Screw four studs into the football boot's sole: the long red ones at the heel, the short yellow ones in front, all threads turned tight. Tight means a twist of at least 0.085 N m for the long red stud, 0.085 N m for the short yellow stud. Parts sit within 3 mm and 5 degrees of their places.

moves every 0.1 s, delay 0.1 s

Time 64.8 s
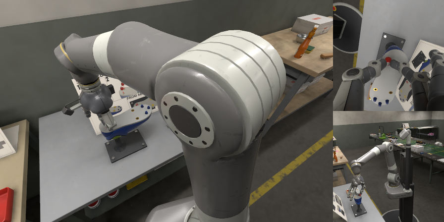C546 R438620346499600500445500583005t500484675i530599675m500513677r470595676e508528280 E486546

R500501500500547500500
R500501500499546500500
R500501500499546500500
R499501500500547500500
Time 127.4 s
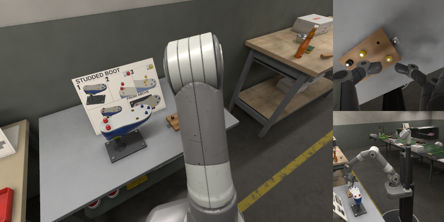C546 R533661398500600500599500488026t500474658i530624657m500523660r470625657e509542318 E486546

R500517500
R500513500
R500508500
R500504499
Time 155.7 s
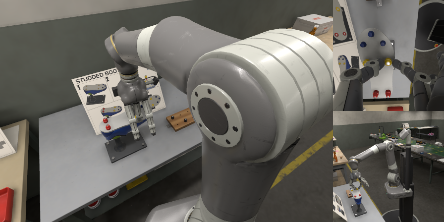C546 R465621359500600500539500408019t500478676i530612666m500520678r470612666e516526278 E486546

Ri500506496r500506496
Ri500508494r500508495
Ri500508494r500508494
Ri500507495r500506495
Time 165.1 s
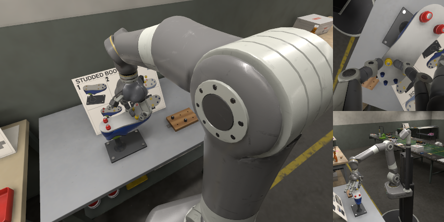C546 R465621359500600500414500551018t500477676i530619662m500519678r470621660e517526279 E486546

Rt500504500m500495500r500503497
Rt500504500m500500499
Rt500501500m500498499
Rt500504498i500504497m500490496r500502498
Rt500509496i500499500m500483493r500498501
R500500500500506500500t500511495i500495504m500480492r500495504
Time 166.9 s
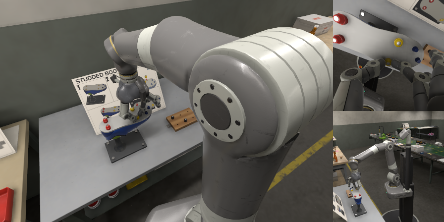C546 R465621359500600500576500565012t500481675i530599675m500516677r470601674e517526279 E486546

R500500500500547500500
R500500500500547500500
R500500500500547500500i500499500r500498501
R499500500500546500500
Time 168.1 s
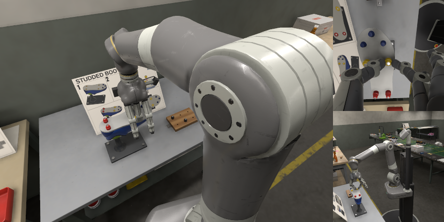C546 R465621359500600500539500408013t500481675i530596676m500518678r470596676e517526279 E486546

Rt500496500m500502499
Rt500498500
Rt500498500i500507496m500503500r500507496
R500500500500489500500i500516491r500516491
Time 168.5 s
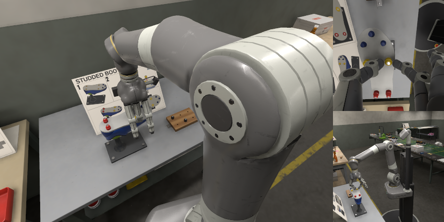C546 R465621359500600500539500408019t500478675i530597675m500520677r470597676e517526278 E486546

R500500500500470500500t500498501i500517490m500502501r500517490
R500500500500457500500i500516489r500516489
R500500500500453500500i500513490r500513490
R500500500500453500500i500510492r500511492
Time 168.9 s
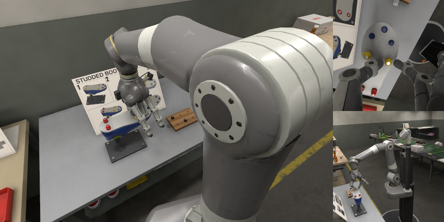C546 R465621359500600500584500445023t500476676i530618663m500522678r470617663e517526279 E486546

R500500500500454500500i500507495
R500500500500454500500r500503497
R500500500500453500500i500501499
R500500500500454500500r500502498
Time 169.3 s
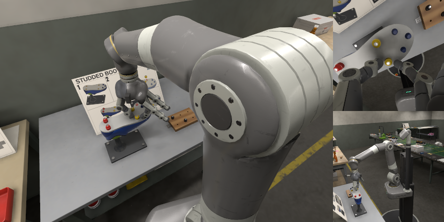C546 R465621359500600500599500515023t500476676i530624658m500522678r470621660e517526279 E486546

R500500500500454500500i500502498r500503497
R500500500500453500500r500503497
R500500500500453500500r500505496
R500500500500454500500
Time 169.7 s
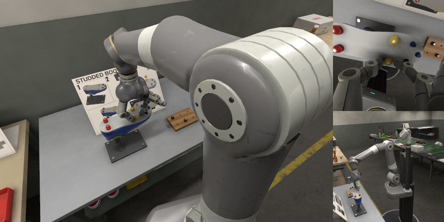C546 R465621359500600500564500577023t500476676i530623659m500522678r470620661e517526279 E486546

R500500500500454500500
R500500500500454500500r500503497
R500500500500453500500
R501500500500453500500
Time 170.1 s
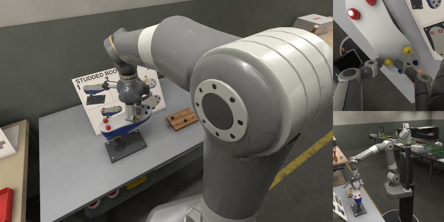C546 R465621359500600500497500600023t500476676i530623659m500522678r470623659e517526279 E486546

R501500500500454500500r500503497
R500500500500454500500
R500500500500454500500
R500501500500455500500
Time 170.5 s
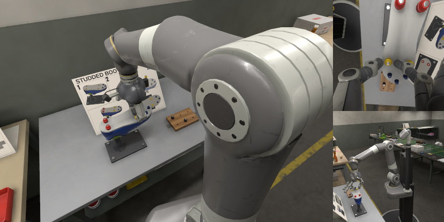C546 R465621359500600500431500573023t500476676i530623659m500522678r470622659e518526279 E486546

R500500500500470500500
R500500500500489499500
hold
Rt500503500i500502498m500497500r500503498
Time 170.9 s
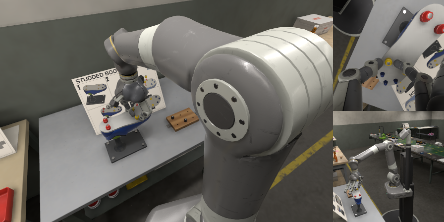C546 R465621359500600500414500551023t500476676i530623659m500522678r470622659e518526279 E486546

Rt500505500m500495500
Rt500505500m500494500
Rt500505500m500494500
Rt500501500m500498500
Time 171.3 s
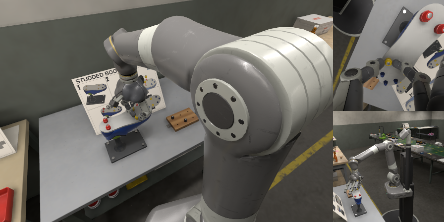C546 R465621359500600500414500552015t500480676i530622659m500518679r470624657e518526279 E486546

Rt500504498i500501499m500493497r500499501
Rt500509496i500498502m500485493r500493506
Rt500513495i500494505m500480491
R500500500500501500500t500512495i500492507r500492506
R500500500500516500500i500491506r500492506
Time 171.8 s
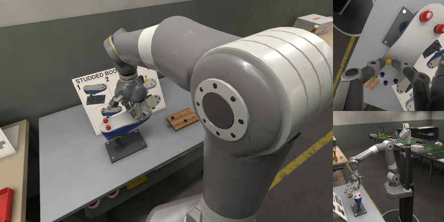C546 R465621359500600500415500552012t500481676i530616664m500517678r470618663e518527279 E486546

R500500500500535501500i500493505r500492506
R500500500500545501500i500493505r500492505
R500500500500547500500i500492505r500492505
R500500500500547500500i500496503r500492505
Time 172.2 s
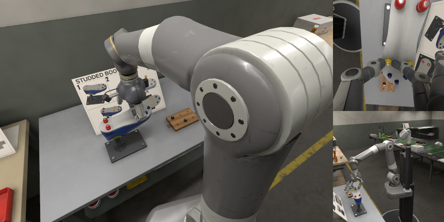C546 R465621359500600500462500592012t500481675i530607671m500517678r470608669e517527279 E486546

R500500500500546500500i500499500r500492505
R500500500500546500500i500499500r500492504
R500500500500547500500i500501499r500494503
R500500500500547500500
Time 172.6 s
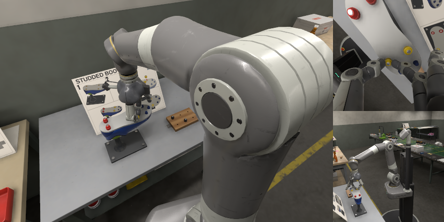C546 R465621359500600500533500594012t500481675i530600675m500517678r470598675e517527279 E486546

R500500500500547500500r500496502
R500500500500546500500
R500500500500546500500
R500500500501546500500
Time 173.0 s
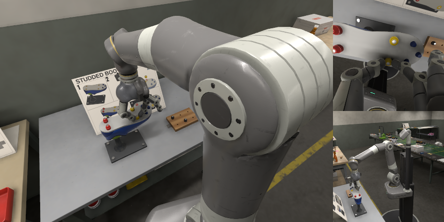C546 R465621359500600499587500549012t500481675i530602674m500517678r470595676e517527279 E486546

R500500500501547500500
R500500500500547500500
R500500500500546500500
R500500500500546500500
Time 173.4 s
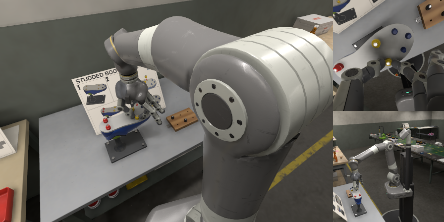C546 R465621359500600500598500478012t500481675i530603674m500517678r470595676e517526279 E486546

R500500500500547500500
R500500501500547500500
R500500501500546500500
R500500500500542500500t500508497i500504498m500486495
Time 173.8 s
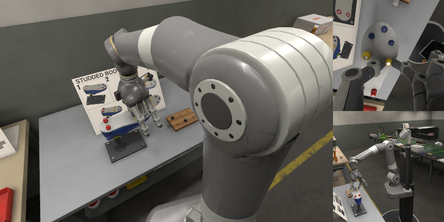C546 R465621359500600500558500419012t500481675i530603674m500517678r470595676e517527279 E486546

R500499500500525500500t500502499i500501499m500496499
R500498500t500499500i500499500m500501500
R500498501t500498500i500499501m500502500
Rt500496500i500496502m500503499
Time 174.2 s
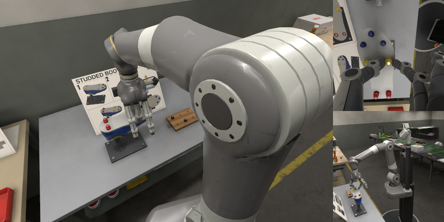C546 R465621359500600500539500408015t500480675i530603673m500519678r470595676e517526279 E486546

Rm500503499
Ri500503499r500505497
R500500499500495500500i500512493m500502500r500515492
R500500499500478500500t500499500i500516490r500519489
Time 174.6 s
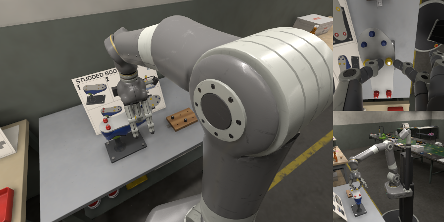C546 R465621359500600500542500409021t500477675i530605672m500522678r470600674e517526279 E486546

R500500500500461500500t500499500i500517488r500519488
R500500500500454500500r500515489
R500500500500453500500i500509492r500510492
R500500499500454500500i500505496r500506495
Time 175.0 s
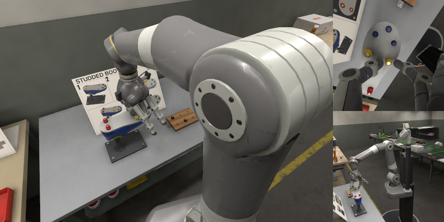C546 R465621359500600500589500455023t500476676i530619662m500522678r470621660e517526279 E486546

R500500500500454500500i500505496
R500500500500453500500i500505496r500502498
R500500500500454500500
R501500500500454500500i500502498
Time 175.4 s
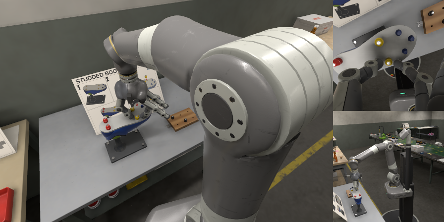C546 R465621359500600500597500525023t500476676i530623658m500522678r470624657e517526279 E486546

R501500500500454500500
R500501500500453500500
R500501500500453500500
R500500500500454500500
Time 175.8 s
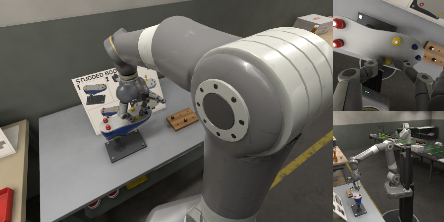C546 R465621359500600500555500584023t500476676i530624657m500522678r470624657e518526279 E486546

R500499500500454500500
R500500500500453500500
R500500500499454500500
R500500500499454500500
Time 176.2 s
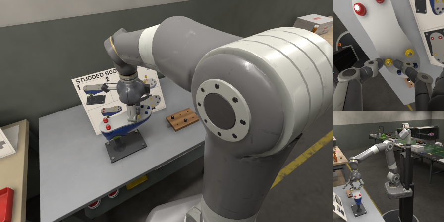C546 R465621359500600500486500599023t500476676i530625657m500522678r470624657e518526279 E486546

R500500500500454500500
R501500500500468500500
R501500500500488500500
hold
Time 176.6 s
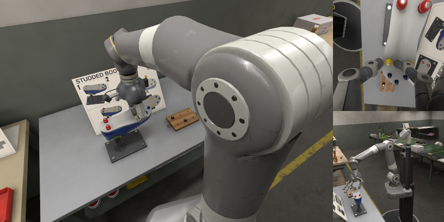C546 R465621359500600500442500582023t500476676i530625657m500522678r470624657e518526279 E486546

Rt500501500m500499500
Rt500504500m500496500
R500500500500500500500
Rt500504500m500496500
Rt500504500m500496500
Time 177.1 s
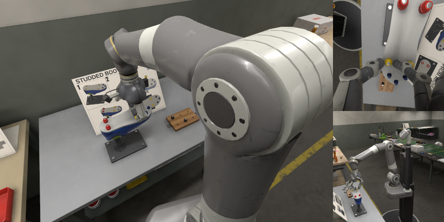C546 R465621359500600500442500582016t500480676i530625657m500519678r470624657e518526279 E486546

Rt500504500m500501500
Rt500502499i500499501m500496498r500499501
Rt500506497i500495505m500488495r500495505
R500500500500501500500t500510496i500493506m500481493r500493506
R500500500500514500500t500511496i500492506m500482493r500493506
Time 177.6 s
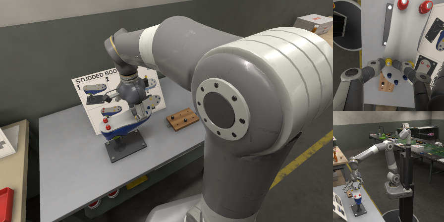C546 R465621359500600500443500582013t500481675i530620661m500517677r470621660e518526279 E486546

R500500500500534500500i500491507r500492506
R500500500500545500500t500511496i500494504m500483493r500492506
R500500500500546500500i500497502r500492506
R500500500500546500500r500492505
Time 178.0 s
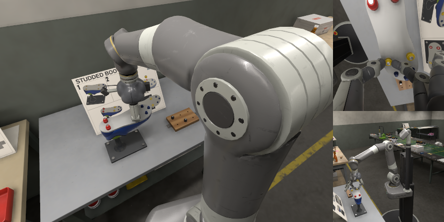C546 R465621359500600500501500600012t500482675i530606671m500517677r470612668e518527279 E486546

R500500500500547500500i500502499r500492505
R500500500500547500500
R500500500500547500500r500494503
R500500500500546500500
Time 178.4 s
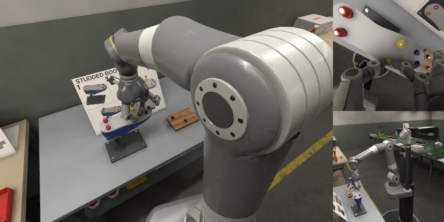C546 R465621359500600500567500574012t500482675i530608670m500517677r470603673e518527279 E486546

R500500500500546500500r500496502
R500500500500547500500r500496502
R500500500500547500500
R500500500500546500500
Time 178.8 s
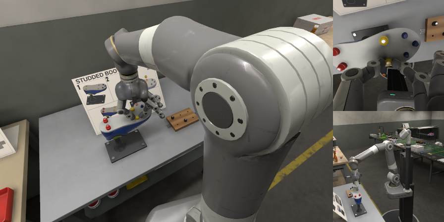C546 R465621359500600500599500510012t500482675i530608670m500517677r470598675e518527279 E486546

R500500500500546500500r500497501
R500500500500546499500
R500500500500547499500
R500501500500547500500
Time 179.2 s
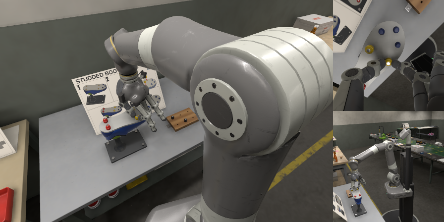C546 R465621359500600500581500442012t500482675i530608670m500517677r470595676e517527279 E486546

R500500500500547500500
R500500500500539500500t500507498m500490497
R500499500500520500500t500501500m500498500
R500498500t500499500m500501500
